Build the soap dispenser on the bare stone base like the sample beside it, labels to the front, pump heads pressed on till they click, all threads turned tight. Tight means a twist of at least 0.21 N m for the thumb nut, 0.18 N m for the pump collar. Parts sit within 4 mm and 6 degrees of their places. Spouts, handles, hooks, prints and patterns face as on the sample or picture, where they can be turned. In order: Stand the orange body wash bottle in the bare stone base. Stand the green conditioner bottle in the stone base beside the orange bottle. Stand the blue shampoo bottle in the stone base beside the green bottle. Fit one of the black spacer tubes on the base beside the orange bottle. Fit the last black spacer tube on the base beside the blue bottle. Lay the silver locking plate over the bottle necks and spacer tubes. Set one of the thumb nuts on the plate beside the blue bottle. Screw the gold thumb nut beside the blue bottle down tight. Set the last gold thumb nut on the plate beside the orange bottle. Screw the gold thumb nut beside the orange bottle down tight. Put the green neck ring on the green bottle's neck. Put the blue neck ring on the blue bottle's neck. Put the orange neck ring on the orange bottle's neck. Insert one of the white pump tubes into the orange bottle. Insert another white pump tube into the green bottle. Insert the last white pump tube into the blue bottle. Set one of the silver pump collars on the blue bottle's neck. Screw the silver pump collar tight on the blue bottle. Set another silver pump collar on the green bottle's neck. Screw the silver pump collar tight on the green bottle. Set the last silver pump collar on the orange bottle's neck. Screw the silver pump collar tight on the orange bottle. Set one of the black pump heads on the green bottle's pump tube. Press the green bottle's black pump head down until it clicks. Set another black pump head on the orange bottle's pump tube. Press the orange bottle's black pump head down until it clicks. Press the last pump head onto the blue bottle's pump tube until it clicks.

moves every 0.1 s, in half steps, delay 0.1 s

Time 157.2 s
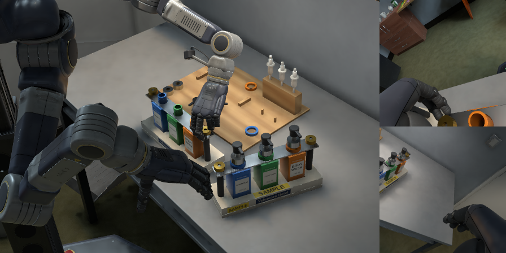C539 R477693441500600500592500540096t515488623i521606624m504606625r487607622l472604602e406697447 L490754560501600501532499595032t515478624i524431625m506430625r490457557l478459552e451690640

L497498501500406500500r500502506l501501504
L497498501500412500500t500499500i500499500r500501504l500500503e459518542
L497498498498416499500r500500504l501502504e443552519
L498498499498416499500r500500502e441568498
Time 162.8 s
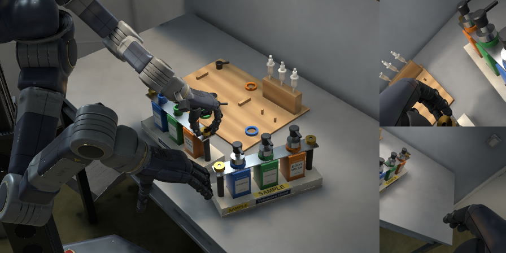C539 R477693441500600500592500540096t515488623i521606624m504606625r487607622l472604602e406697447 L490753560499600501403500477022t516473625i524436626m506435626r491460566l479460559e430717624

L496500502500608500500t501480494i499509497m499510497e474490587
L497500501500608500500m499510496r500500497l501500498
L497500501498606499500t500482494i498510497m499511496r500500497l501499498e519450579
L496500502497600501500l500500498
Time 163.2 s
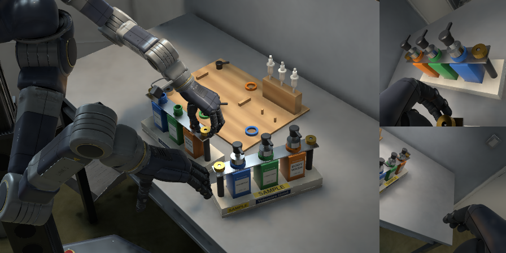C539 R477693441500600500592500540096t515488623i521606624m504606625r487607622l472604602e407697447 L490753560500600501412499547020t516471624i524437625m506436625r491460562l479460556e427714638

L498500503499592502500t500481494r499500497l500500498
L499500502499588502500
L499500502500586500500t499482494r500499497l500499498
L501500503500586500500
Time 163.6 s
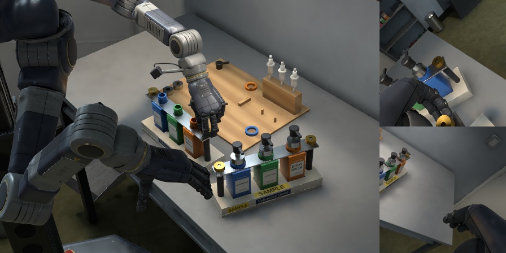C539 R477693441500600500592500540096t515488623i521606624m504606625r487607622l472604602e407697447 L490753561500600501462499593019t516471624i524437625m505436625r490460559l479460554e437700649

L501500503499592502500
L500498500499598502500t499486496i499507498m501507497l500500499
L500498500499602502500t499495499i500502499m500503499l500500499
L498498499499598502500t500501500i500499500m500499500r500500501l500500501
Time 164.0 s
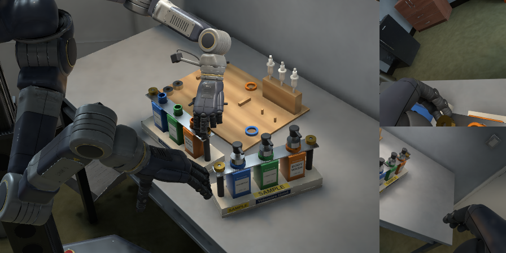C539 R477693441500600500592500540096t515488623i521606624m504606625r487607622l472604602e407697447 L490753561501600500541499591020t516471624i524437625m506436625r491459557l478459552e451692638

L498498499499562502500t500502500i500498500m499498500l500500501
L498498499500514500500t499503500i500497500m500496500e513488485
L497498501500458500500t499503500i500496500m500495500
L496498502500416500500t498504500i499495500r500500502l501501502
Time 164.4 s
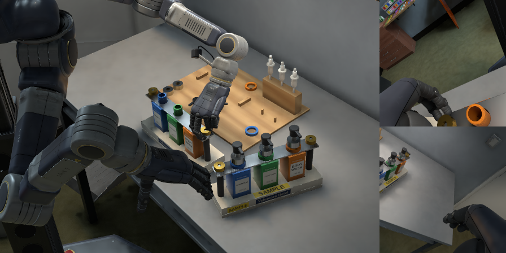C539 R478694441500600500592500540096t515488623i521606624m504606625r487607622l472604602e407698447 L490754560501600500558500581026t517475625i524434625m505433625r491459558l478459553e455689631

L495498504500402500500t499502500r500502503l501502503e443530572
L496498502500402500500i500498500m501499500r500500506l500501502
L497498498500408500500l500500502e443536536
L498498496500412500500l500500502
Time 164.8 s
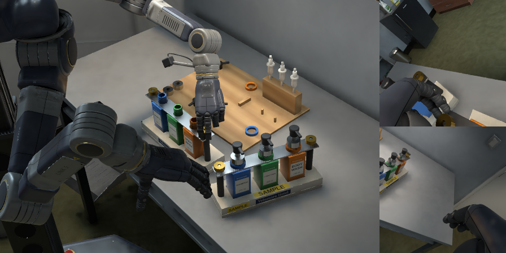C539 R477693442500600500592500540096t515488623i521606624m504606625r487607622l472604602e406697447 L490754561501600501490499599033t516477625i524430625m506430626r491460563l479461555e443695646

L498498499500412500500r499500502e452544503
L499498502500412500500l500500502
L499498502500410500500
L501500503500404500500l500500502
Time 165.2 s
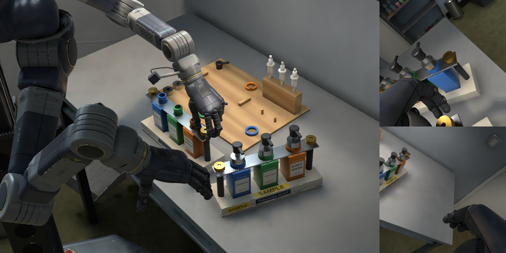C539 R477693441500600500592500540096t515488623i521606624m504606625r487607622l472604602e407697447 L490753560500600500431500572033t516477625i524430625m506429626r490460566l478461558e432705647

L501500503501396498500
L498502503503392499500e497538417
L498502503502392501500t499496500i500503500m500504500
L499502504503392499500t499494500i500505500m500505500e540500414
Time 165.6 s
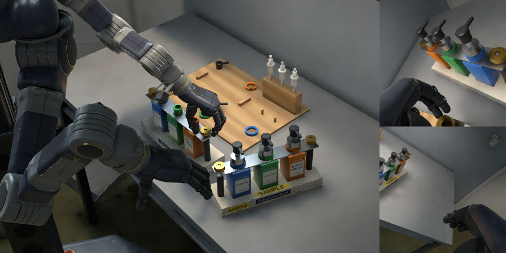C539 R477693441500600500592500540096t515488623i521606624m504606625r487607622l472604602e407698447 L490753560500600499400500493031t515477625i524430625m506430626r490460566l478461559e427718628

L496502502504396501500m500506500
L496500502503432499500t500495500i500505500m500506500
L496500502502474501500t501500500i500505500m500501500
L495500504i500505500
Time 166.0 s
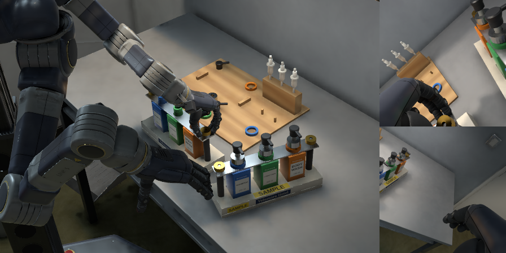C539 R478694441500600500592500540096t515488623i521606624m504606625r487607622l472604602e407697447 L490753560501600500416500445023t514473625i524436625m506434626r490460566l478461559e433716616

Lt501495499i499501500m500504499
L494500501500506500500t501487497i499504498m500508497r500500498l501500499
L496500502500542500500t501481495i498508497m499510496r500500497l501500497e485504536
L495500504502584501500t501481494i498510497m499511496
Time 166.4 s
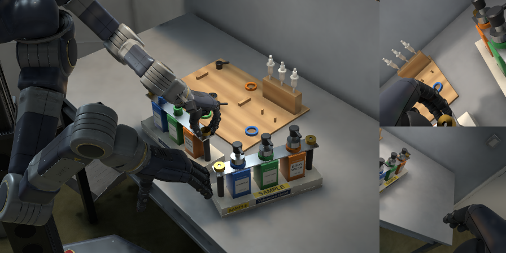C539 R477693441500600500592500540096t515488623i521606624m504606625r487607622l472604602e407697447 L490753560500600500410500456020t516471625i524436625m506435626r490460564l479461558e432717619

L495500504500602500500t501481494r500500497l501500497e456508581
L495498504500606500500r500500497
L496498502500608500500m500511496l501499498e487478581
L496500502500608500500t500483494i499511496r500499497l500500498
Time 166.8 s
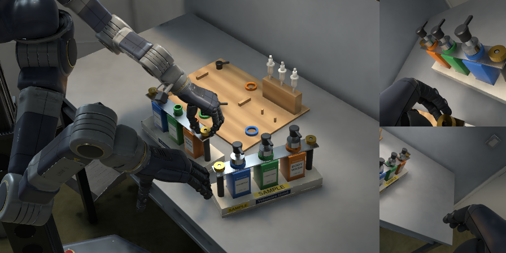C539 R477693441500600500592500540096t515488623i521606624m504606625r487607622l472604602e406698447 L490753561500600501403500524020t516470624i524435626m506435626r490460561l479461555e425717632

L496500502499602502500
L494500501499596502500t500483495r500499497l500500498
L496500502499594502500
L496500502499592502500
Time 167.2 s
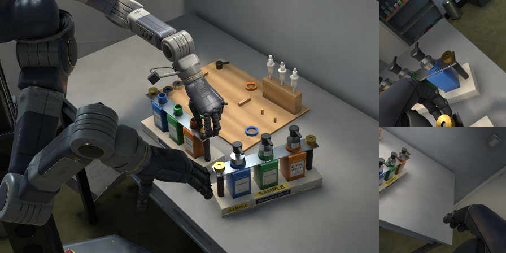C539 R478693441500600500592500540096t515488623i521606624m504606625r487607622l472604602e407697447 L490753561500600501453499589019t514471624i525437625m506435626r490459558l479460553e435703648

L496498502499590502500i498508498r500499498l500499499
L496498502499594502500
L496498502499598502500t501486496i498506498m500509496r500499499
L497498501499602502500t500495499i500502499m500503499r500500501e566462429
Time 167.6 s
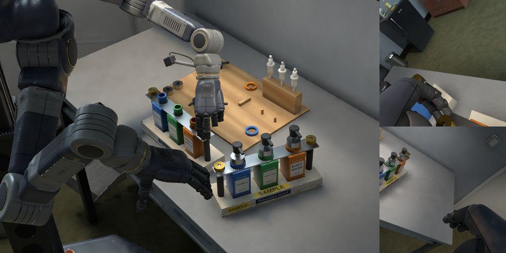C539 R477693441500600500592500540096t515488623i521606624m504606625r487607622l472604602e406698447 L490753561500600501522499597020t514471624i524437625m506435626r490458556l478459552e447695641

L497498501498598499500t500501500i501499500m500499500r500501501l500501501
L497498501498560499500t500501500i501498500m500498500
L497498501500512500500t500502500i500497500m500496500
L497498501500458500500t499503499i500495500m500495500e478512536
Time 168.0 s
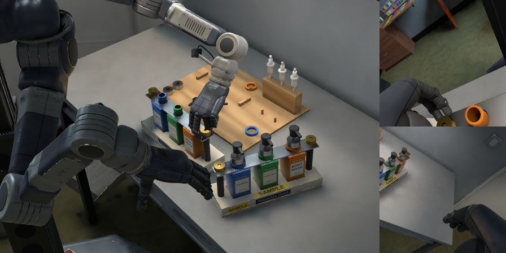C539 R478693441500600500592500540096t515488623i521606624m504606625r487607622l472604602e406698447 L490753561500600500563500578024t515474625i525435625m506434626r490459557l478460552e455690631

L496500502501416498500t500503499m500495500r500500502l501501503
L498500503501400498500i500497501m500498500r500501506l501501504e439532574
L496500502498398499500i499498500l501500502e436536558
L497498501500402500500r500500503l500500502e434546535
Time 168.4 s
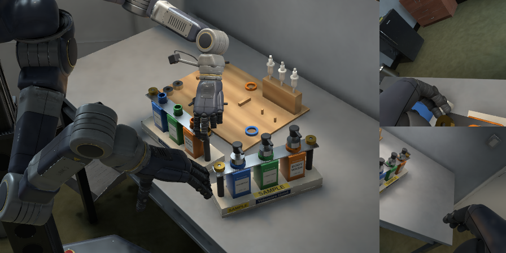C539 R477693442500600500592500540096t515488623i521606624m504606625r487607622l472604602e406697447 L489754561501600501507499600032t515477624i525430625m506429626r490460561l479461556e446695643

L498498499500408500500t500500501r500500502l500500502
L498498499500410500500r500500502
L499498502500408500500r500500502l500500502
L501498503501406498500r500500502
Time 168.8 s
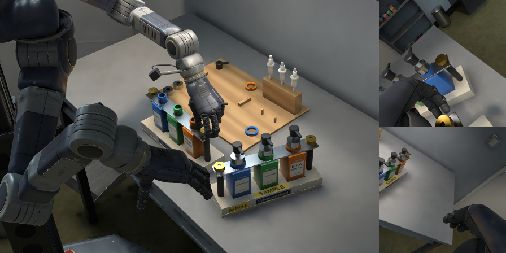C539 R477693441500600500592500540096t515488623i521606624m504606625r487607622l472604602e407697447 L489753560499600501441499581033t515477625i524430625m506429626r490460565l478461558e433704647

L501498503501400498500l500500502
L499500502501394498500
L498502503502392501500e502530416
L498504503502392501500t500494500i500503501m501506500
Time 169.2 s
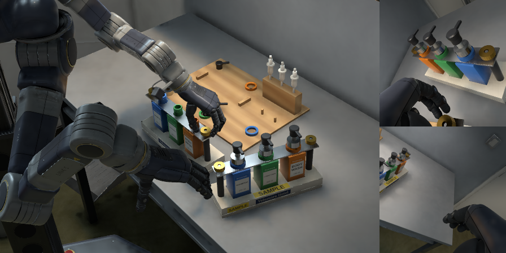C539 R477693441500600500592500540096t515488623i521606624m504606625r487607622l472604602e407697447 L489753560500600500401500517033t515477625i524430625m506429626r490460566l478461560e424717634

L499502504503392499500e547494415
L496502502503404499500t500494499i500505500m500506499
L496500502503446499500t500495499i500506499m500501499
L496500502502498501500t501500500i500506500
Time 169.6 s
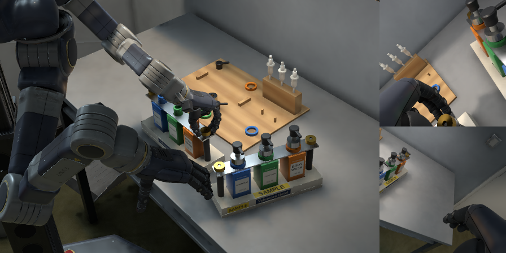C539 R478694441500600500592500540096t515488623i521606624m504606625r487607622l472604602e407697447 L490753560500600500415500447023t514472624i524434626m506434626r490460566l478461560e432717617

L495500504502552501500t501496499i500502499m500504499
L495500504502590501500t501490497i499504498m500507498r500500498l501499498e463510571
L496500502500604500500t500485496i499506498m499508498r500500497
L497498501500608500500t500484495i499509498m499508497r500500497l501499497e471492580
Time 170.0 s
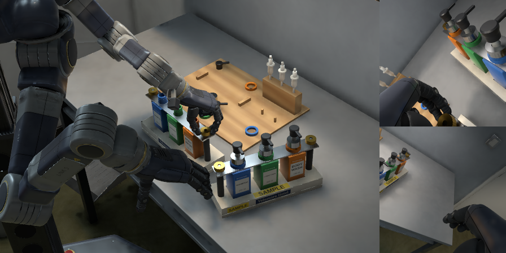C539 R477693441500600500592500540096t515488623i521606624m504606625r487607622l472604602e407698447 L490753561500600501401500489021t516471624i524434625m506435625r490460565l479461559e428718624

L496498499500608500500t500483495m500509497r500500497
L497500501500606500500i498510497r500500497l500500498e521454578
L496500499499602502500i498509497r500500497l500500498
L494500501499596502500t501485496i498507498r500500497l500500498
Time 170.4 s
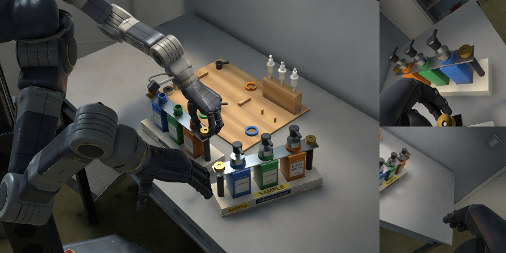C539 R477693441500600500592500540096t515488623i521606624m504606625r487607622l472604602e407697447 L490754561500600502429499571020t514470624i524436625m506435625r490460561l479460555e429709644

L494500501499592502500t502483495i499508498r500500497l500499498
L494500501499590502500l500499498
L494500501499592502500r500499498l500499498
L494498501499598502500l500499498
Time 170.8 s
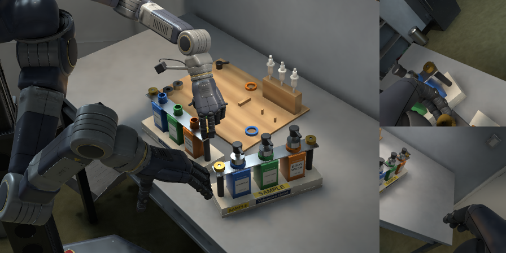C539 R477693441500600500592500540096t515488623i521606624m504606625r487607622l472604602e407697447 L490754561501600502482499598020t514470624i524435625m506435625r491460558l479459553e438700648

L494498501497604501500t501490497i499504498m500505498l500500499
L496498499497606501500t500499500i500501500m500501500r500501501l500500501
L494498498499586502500t500501500i500498500m500499500
L494496498500544500500t500502500i500497500m500497500
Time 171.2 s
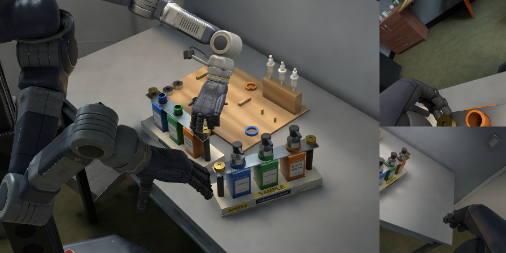C539 R478693441500600500592500540096t515488623i521606624m504606625r487607622l472604602e406698447 L490753561500600500560500580023t514473625i524435625m506435626r491460558l478459553e454691631

L494498501498512499500t500502500i500495500m500496500
Lt500502499i500495500m500495500r500500502l500501501
Lt500502499m500497500l501502503
Lr499499504l500500503
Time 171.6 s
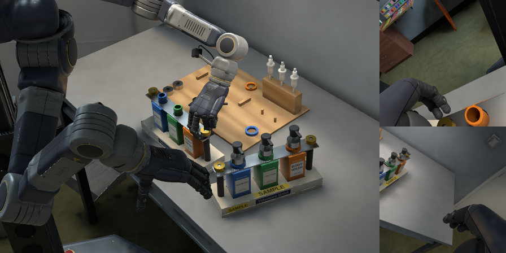C539 R477693441500600500592500540096t515488623i521606624m504606625r487607622l472604602e406698447 L489753561500600499564500577031t515476624i524430625m506430626r491461559l478459554e454691630

Lt500501500r499499504l500500503
L501500503r500500502l500500502
Lr500500502
Lr500500502l500500501
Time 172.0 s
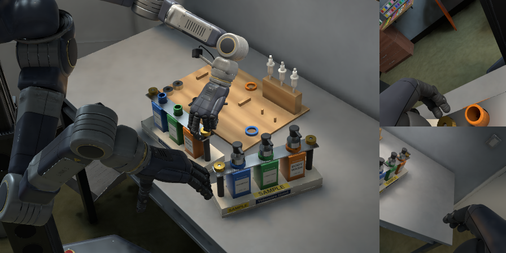C539 R477693441500600500592500540096t515488623i521606624m504606625r487607622l472604602e406698447 L490754561500600499564500577033t514478624i524429625m506429626r490460563l478460557e454691630

Lr500500502l500500501
Lr500500502
L499498502500496500500e503494502
L499500502500460500500l500501501e483508535
L499500502503418499500
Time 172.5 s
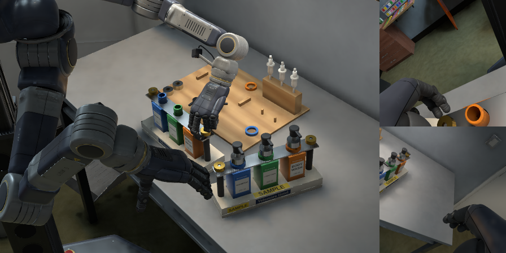C539 R477693441500600500592500540096t515488623i521606624m504606625r487607622l472604602e406697447 L490753561500600500560500580033t514478624i524429625m506429626r490460566l478460558e454691631

L497500505501400498500l501501501
L495498504498398499500
L496498499499402502500e433546534
L498498499500408500500
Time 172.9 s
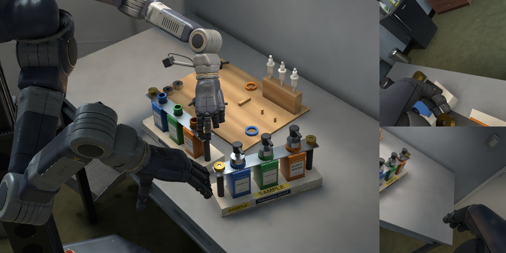C539 R477693442500600500592500540096t515488623i521606624m504606625r487607622l472604602e407698447 L490754561500600501490499600033t514478624i524429625m506429626r490460566l479461560e442698645

L499498497500410500500
L498498499500408500500
L499498502501404498500
L499500504501400498500
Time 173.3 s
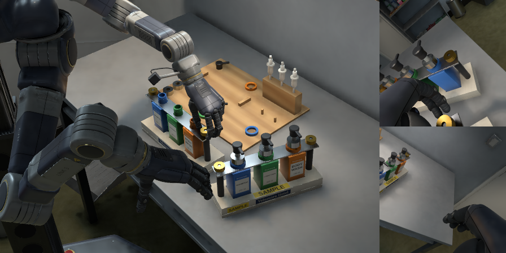C539 R477693441500600500592500540096t515488623i521606624m504606625r487607622l472604602e407697447 L490753561500600500423500563033t514477624i524429625m506429626r490460566l479461560e427712642

L499500504500394500500
L498502503502392501500
L498502503503392499500t501496500i500504500m500506499e531508420
L498502503503392499500m500506499
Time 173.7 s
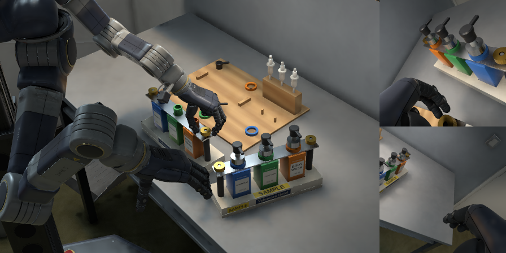C539 R477693441500600500592500540096t515488623i521606624m504606625r487607622l472604602e407697447 L490753561499600499400499499033t514477624i524429625m506429626r490460566l479461560e424719630

L498500503503402499500t500496500i500504500m500505500
L496500502502444501500t500502500i500504500m500504500
L497500501502494501500i500504500m500504500
L498502503502546501500i500505500m500499500e487504537
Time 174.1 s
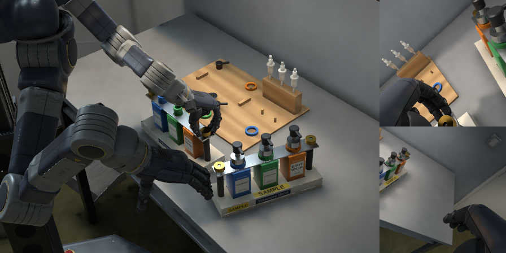C539 R478694441500600500592500540096t515488623i521606624m504606625r487607622l472604602e407697447 L490753561500600500414500448025t515476624i524436625m506436625r490460566l479461560e431717616

L496500502502586501500i500505500m500499500
L494500501500604500500i500503500e455508576
L496500499500608500500t501493499i499503499m500504499r500500499l500500499
L496500499500608500500t501486497i498507497m500508497r500500497l500500498e489480575
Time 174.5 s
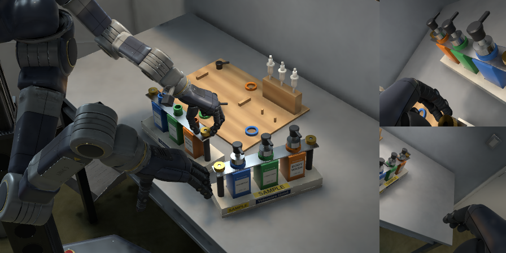C539 R477693442500600500592500540096t515488623i521606624m504606625r487607622l472604602e407697447 L490754561500600501400500508025t515477624i525436626m506435625r490460566l479461559e425719627

L496498499499606502500t502482495i498510496m499509496l501500497
L494500501499604502500t501484496r500500497
L494500501499600502500r500500497l501499497
L493498503499596502500m500507498r500500497
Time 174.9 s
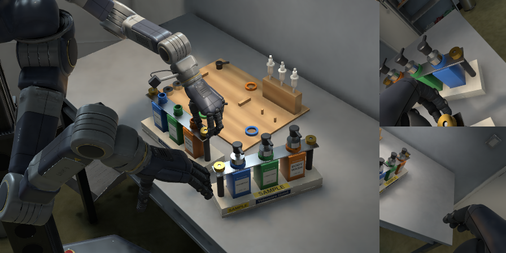C539 R478693441500600500592500540096t515488623i521606624m504606625r487607622l472604602e407697447 L490754561500600502443499582020t515472623i524436625m505438624r490460562l479461556e431708645

L493498503499594502500i498511497r500500497l500500498
L496498502499596502500t502487496m500508497r500500497l500500498
L496498502499600502500
L496498502499604502500t501493498i499506498m500504498r500500499
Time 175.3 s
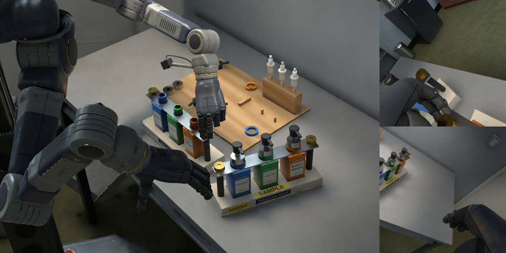C539 R477693441500600500592500540096t515488623i521606624m504606625r487607622l472604602e406697447 L490754561501600501502499600020t514471623i524435626m506437625r490460559l479460553e440700645

L496498502499608502500t499500500i501500500m500500501r500500502l500500501e574452422
L496496502499584502500t500501500i500498500m500498500
L496496502499538502500t500502500i500497500m500497500r500500501
L495498504500484500500t500503500i500497500m500496500
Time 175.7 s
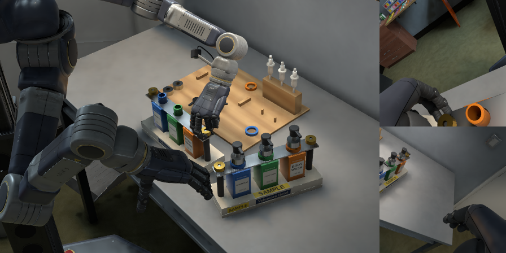C539 R478694441500600500592500540096t515488623i521606624m504606625r487607622l472604602e406698447 L490754561501600499563500577024t514473623i524433626m505435625r490460560l479460554e454691630

L496498502502434501500t500503500i500497500m500497500
L496500502502406501500t500501500i500497500m500498500e443534568
L496500502500398500500t501501501m500498500r500500502l500500502
L497498501500400500500m501498500l500501504
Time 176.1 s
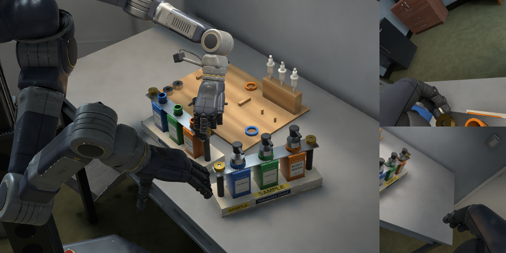C539 R477693442500600500592500540096t515488623i521606624m504606625r487607622l472604602e406697447 L490754561500600501507499600030t514476624i524429626m505431625r491461561l479460555e443698643

L498496499500406500500r500500502
L498498499500410500500t500501500r500500502l500500502
L498500499500412500500l500500502
L497498501498410499500r500500502
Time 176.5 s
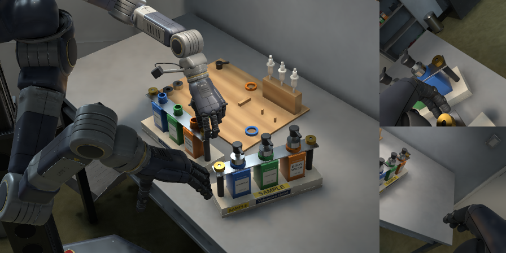C539 R477693441500600500592500540096t515488623i521606624m504606625r487607622l472604602e407697447 L490754561499600501441499581032t515477624i524429626m506430625r491461564l478461558e432706647

L499498502501404498500
L501500503503398499500e470552431
L501500503503394499500r499499501
L498502503503392499500t500499500i500502500m500501500e515520418
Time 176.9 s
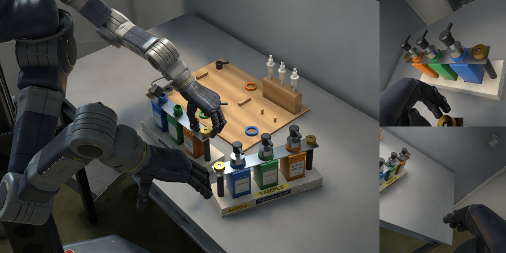C539 R477693441500600500592500540096t515488623i521606624m504606625r487607622l472604602e407697447 L490753560500600500402500519032t515477624i524429626m506430625r490460565l478461559e425717633

L497504505502392501500t500495500i500506500m500505500
L499502504502392501500i500506500e549490415
L496500502503420499500t500496500i500506500m500505500
L496498502503464499500t501501500i500506500m500505500
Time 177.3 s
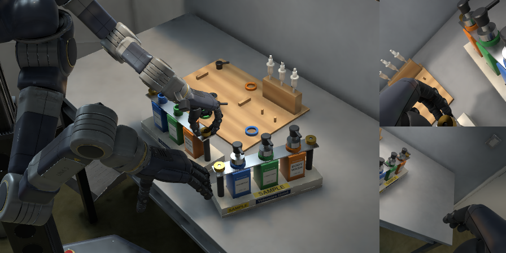C539 R477693441500600500592500540096t515488623i521606624m504606625r487607622l472604602e407697447 L490754561500600499412499453024t514474624i524435626m506434625r490460566l478461559e431717620

L498500503502490501500t501500500i500502500m500501500
L495500504t501491498i499504498m500503498l501500499
Lt501483496i499506498m500505498r500500497l501500497
L496500502502530501500t502480494i498509497m499508497
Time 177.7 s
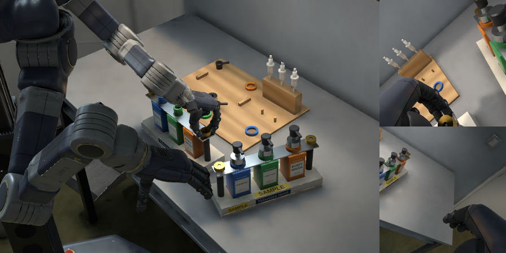C539 R477693441500600500592500540096t515488623i521606624m504606625r487607622l472604602e407697447 L490754561500600500417500445021t515473624i524437626m506436625r490460565l479461559e433716616

L498500503500572500500t501482495r500500497l501500497e469510559
L498500503500598500500t501482495i498511497m500509497r500500497l501499497
L498498503500606500500m500508497e460502579
L498498503500608500500r500499497l500500498
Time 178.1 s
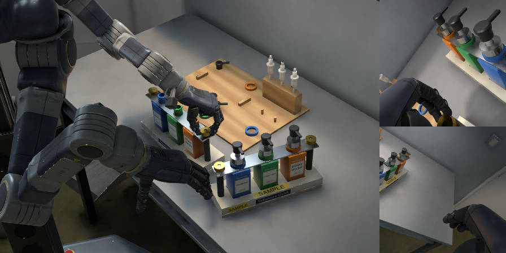C539 R477693441500600500592500540096t515488623i521606624m504606625r487607622l472604602e407697447 L490754561500600501400499507020t515471624i524436626m506437625r490460561l479460555e425718630

L498500503500608500500t500482495r500499497l500500498e505466581
L498500503498604499500
L498500503499598502500
L498500503499594502500r500499498l500499499
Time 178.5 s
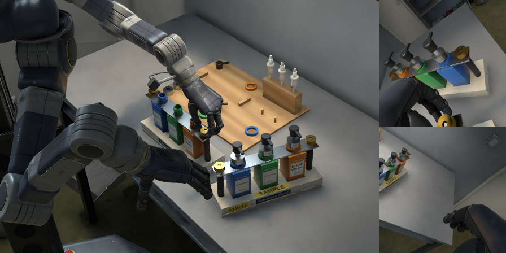C539 R477693441500600500592500540096t515488623i521606624m504606625r487607622l472604602e407697447 L490754561501600501428500569019t515471624i524436626m506436625r490459558l479460553e427712642

L498500503499592502500
L498500503499590502500
L499500504500594500500i498512496r500499499l500499499
L498500503500600500500t501486496i498510497m500508497
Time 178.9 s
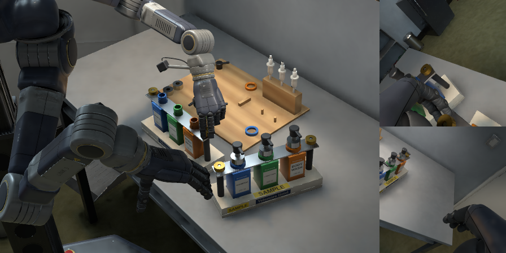C539 R477693441500600500592500540096t515488623i521606624m504606625r487607622l472604602e407697447 L490754561501600501498499600019t514471624i524436626m506436625r490458556l478459552e442698645

L498500503499606502500t500494499i499504499m500503499
L499498502499604502500t500501500i500499500m500499500r500501500l500501501
L499498502499570502500t500502500i500498500m500498500e547464440
L497498501500524500500t500503500i500497500m500497500
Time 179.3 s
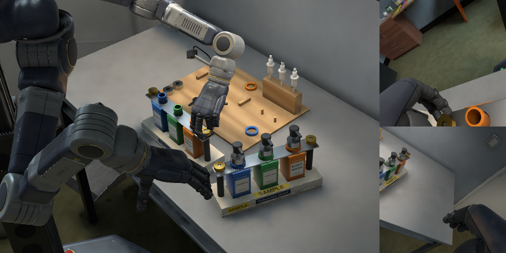C539 R477693441500600500592500540096t515488623i521606624m504606625r487607622l472604602e406697447 L490754561501600500559500580022t514473625i524435626m506435625r490458556l478459552e452692633

L496498502500468500500t500503500i500496500m500496500
L496498502500422500500t500504500i500494500m500496500r500501502l501501502
L498498503500402500500t501503500i500496500r500501506l501501504
L496498502500398500500i500498499m501499500r500500505l501501503
